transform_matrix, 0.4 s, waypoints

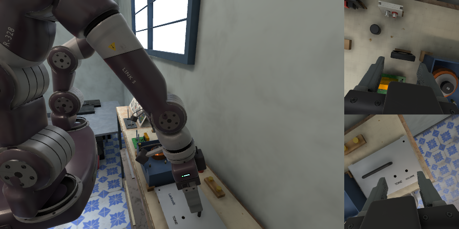R 374 -290 1002, 29 -9 -95, -31 -95 -1, 61. L 429 167 924, 29 1 -96, 1 -100 -1, 67. Base. Camera 196 -556 1336, 36 85 -38, 93 -37 5
right matrix: 0.907 -0.306 0.290 0.374 -0.293 -0.952 -0.086 -0.290 0.303 -0.007 -0.953 1.002; gripper: 0.061
left matrix: 0.956 0.008 0.294 0.429 0.006 -1.000 0.008 0.167 0.294 -0.006 -0.956 0.924; gripper: 0.067
base: 0.000 0.000 0.000

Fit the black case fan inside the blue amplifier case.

right matrix: 0.907 -0.305 0.290 0.374 -0.293 -0.952 -0.086 -0.289 0.303 -0.007 -0.953 1.002
left matrix: 0.956 0.008 0.294 0.433 0.006 -1.000 0.008 0.167 0.294 -0.006 -0.956 0.915
